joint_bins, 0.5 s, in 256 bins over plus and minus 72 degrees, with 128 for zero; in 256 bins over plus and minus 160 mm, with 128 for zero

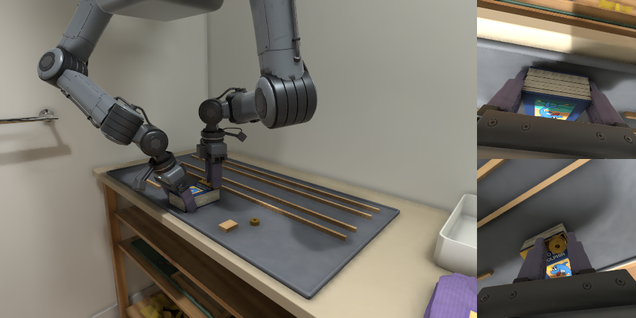R joints 0 17 -62 102 -70 -82 -30, 142 -14 68, 1 0 -100, -30 -95 0, 33. L joints -34 10 -69 91 62 -32 11, 44 11 23, 39 -1 -92, 2 100 0, 84. Torso joints 622. Base. Camera -378 -634 372, 68 68 -28, 71 -71 1

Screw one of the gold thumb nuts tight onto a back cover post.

128 128 128 128 128 128 27 88 128 128 128 128 128 128 128 193 128 128 128 128
